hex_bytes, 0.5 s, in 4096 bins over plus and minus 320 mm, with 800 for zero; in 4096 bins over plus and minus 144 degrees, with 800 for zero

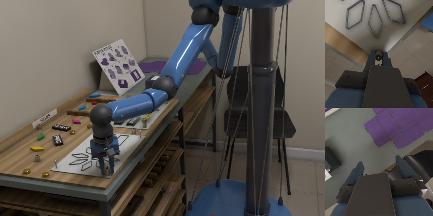R 137 562 2391, -25 87 43, 67 -17 72, 94. L -234 673 1206, -3 98 17, 98 0 20, 22. Base. Camera 1533, -2 35 94, 100 5 0

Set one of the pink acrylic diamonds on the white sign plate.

80080080080080080000080D7FE7AE800800800B98800800800
